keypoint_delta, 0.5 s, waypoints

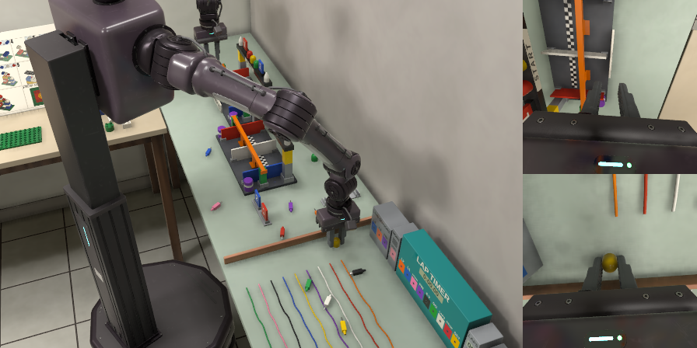R 177 1168 1095, 0 100 0, -94 0 -33, 22. L -206 991 1850, 0 100 0, -95 0 -32, 25. Base. Camera 1963, -2 64 77, 100 3 0

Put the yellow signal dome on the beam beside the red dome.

R494443512490501497511501504 L500500500 B500500500
